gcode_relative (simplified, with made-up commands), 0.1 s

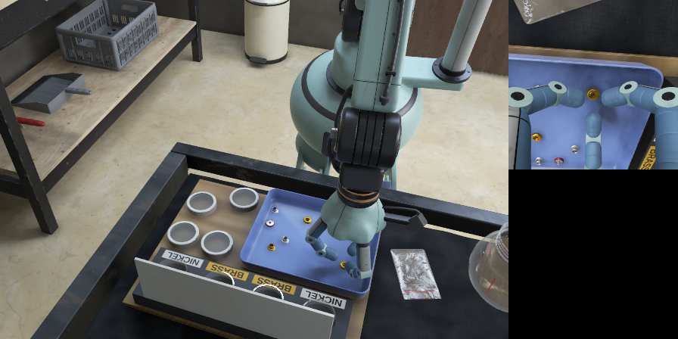R 460 -20 27, 0 0 -100, 82 -58 0, 21, tips 0 -18 132, 16 9 132, -16 9 132. Base. Camera 982 -84 668, -74 -12 -66, -16 99 0

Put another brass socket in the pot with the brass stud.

G91 G1 X0.1 Y0.0 Z-4.4 A0.0 B0.0 C0.0 S21.2
